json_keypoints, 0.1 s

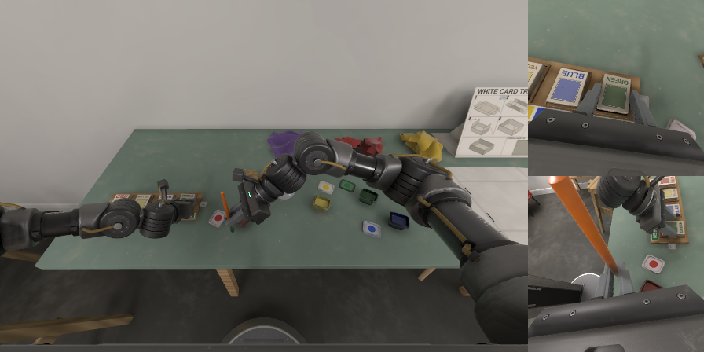R 408 95 152, -20 71 -68, 96 26 0, 10. L 550 290 35, 75 4 -66, 0 -100 -7, 51. Base. Head 0 48. Camera 129 0 641, 67 0 -74, 0 -100 0
{"right": {"points": [432.1, 9.8, 232.6, 393.9, 91.1, 151.6, 423.1, 99.1, 151.5]}, "left": {"points": [460.2, 284.8, 113.9, 550.1, 254.8, 32.2, 550.3, 325.6, 37.3]}, "base": [0.0, 0.0, 0.000], "head": [0.000, 0.839]}

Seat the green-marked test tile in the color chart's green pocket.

{"right": {"points": [432.3, 9.6, 232.4, 398.9, 92.2, 151.4, 418.4, 97.5, 151.3]}, "left": {"points": [459.6, 284.2, 110.0, 551.2, 256.7, 31.3, 551.3, 318.2, 34.0]}, "base": [-0.1, 0.0, 0.000]}
